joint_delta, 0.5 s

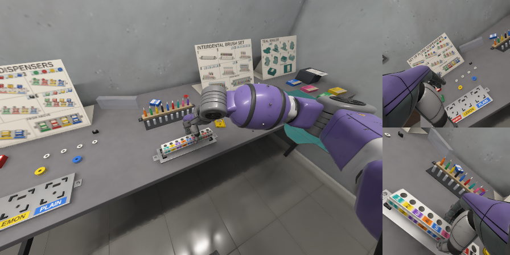R joints 93 59 -69 123 49 -78 58, 492 -187 49, -11 -2 -99, 99 8 -11, 31, tips 14 21 124, 21 68 125, 4 68 126, -13 66 122. L joints 123 93 -46 125 96 -95 33, 379 359 322, 0 0 -100, -100 0 0, 96, tips 15 12 123, 21 -106 124, 4 -106 125, -13 -107 122. Torso joints 338. Base. Head -25 45. Camera 185 -35 441, 64 -31 -70, -43 -90 0

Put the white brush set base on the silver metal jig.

R486496494493483512503485t500518496i499489497m500497499r500497499 B500500500 E500500
